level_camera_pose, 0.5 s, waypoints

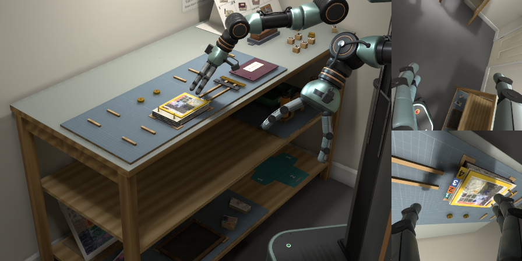R 27 923 1778, -50 87 -6, -22 -19 -96, 126, tips 0 -73 146, 12 72 147, -12 73 146. L 236 726 1120, -50 77 -40, -87 -40 30, 126, tips 0 75 145, 12 -74 147, -12 -74 147. Base. Camera 1008, 1 53 85, 100 -1 0
R507731694450587494478481404126t500500500i500500500m500500500 L559682530450577460413460530126t500500500i500500500m500500500 B500500500

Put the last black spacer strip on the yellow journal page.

R519731709454589496415455474126 L559681530
